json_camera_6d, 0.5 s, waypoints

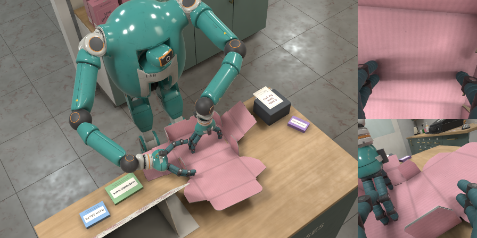R 37 151 1649, 97 -9 24, 19 86 -46, 119, tips 0 -68 146, 12 67 146, -12 68 146. L 115 100 1771, 7 63 77, 90 -38 22, 118, tips 0 68 146, 12 -67 147, -12 -67 147. Base. Camera 1459, -8 -63 -77
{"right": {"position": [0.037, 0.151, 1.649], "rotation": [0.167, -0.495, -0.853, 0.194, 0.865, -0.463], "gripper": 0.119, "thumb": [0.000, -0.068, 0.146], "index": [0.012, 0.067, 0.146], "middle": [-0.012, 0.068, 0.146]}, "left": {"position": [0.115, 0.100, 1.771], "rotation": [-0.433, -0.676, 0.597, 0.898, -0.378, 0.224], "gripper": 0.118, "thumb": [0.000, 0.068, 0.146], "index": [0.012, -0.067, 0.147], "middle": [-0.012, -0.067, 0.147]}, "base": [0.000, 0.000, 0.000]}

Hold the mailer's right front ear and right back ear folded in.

{"right": {"position": [0.030, 0.139, 1.660], "rotation": [0.154, -0.475, -0.866, 0.216, 0.872, -0.440], "gripper": 0.119, "thumb": [0.000, -0.068, 0.146], "index": [0.012, 0.067, 0.146], "middle": [-0.012, 0.068, 0.146]}, "left": {"position": [0.115, 0.105, 1.777], "rotation": [-0.434, -0.680, 0.592, 0.898, -0.380, 0.222], "gripper": 0.103, "thumb": [0.000, 0.063, 0.147], "index": [0.012, -0.065, 0.148], "middle": [-0.012, -0.065, 0.148]}, "base": [0.000, 0.000, 0.000]}
